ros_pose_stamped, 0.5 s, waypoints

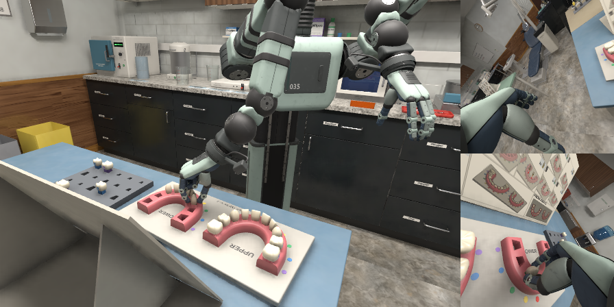R 389 -381 48, -2 -5 -100, -14 -99 6, 7, tips 13 25 104, 13 53 105, 5 38 53, -8 35 47. L 472 46 230, 0 0 -100, -100 0 0, 81, tips 13 10 103, 18 -89 104, 3 -89 105, -11 -90 102. Base. Camera 933 -408 395, -90 19 -39, 20 98 2
right_pose: {position: {x: 0.3893, y: -0.3809, z: 0.0482}, orientation: {x: 0.997, y: -0.069, z: -0.006, w: 0.027}}
right_gripper: {position: 0.0075}
right_thumb: {thumb_x: 0.0131, thumb_y: 0.0252, thumb_z: 0.1038}
right_index: {index_x: 0.0131, index_y: 0.0528, index_z: 0.1049}
right_middle: {middle_x: 0.0050, middle_y: 0.0377, middle_z: 0.0527}
right_ring: {ring_x: -0.0081, ring_y: 0.0355, ring_z: 0.0471}
left_pose: {position: {x: 0.4718, y: 0.0462, z: 0.2297}, orientation: {x: 0.707, y: -0.707, z: -0.001, w: 0.000}}
left_gripper: {position: 0.0806}
left_thumb: {thumb_x: 0.0126, thumb_y: 0.0103, thumb_z: 0.1033}
left_index: {index_x: 0.0178, index_y: -0.0890, index_z: 0.1043}
left_middle: {middle_x: 0.0034, middle_y: -0.0895, middle_z: 0.1053}
left_ring: {ring_x: -0.0106, ring_y: -0.0901, ring_z: 0.1021}
base: {forward: 0.0000, left: 0.0000, turn_left: 0.000}

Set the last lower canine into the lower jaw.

right_pose: {position: {x: 0.3893, y: -0.3809, z: 0.0481}, orientation: {x: 0.997, y: -0.069, z: -0.006, w: 0.028}}
right_gripper: {position: 0.0211}
right_thumb: {thumb_x: 0.0130, thumb_y: 0.0163, thumb_z: 0.1048}
right_index: {index_x: 0.0121, index_y: 0.0613, index_z: 0.1049}
right_middle: {middle_x: 0.0050, middle_y: 0.0371, middle_z: 0.0608}
right_ring: {ring_x: -0.0081, ring_y: 0.0343, ring_z: 0.0552}
left_pose: {position: {x: 0.4715, y: 0.0461, z: 0.2299}, orientation: {x: 0.707, y: -0.707, z: -0.001, w: 0.000}}
base: {forward: -0.0002, left: 0.0000, turn_left: 0.000}
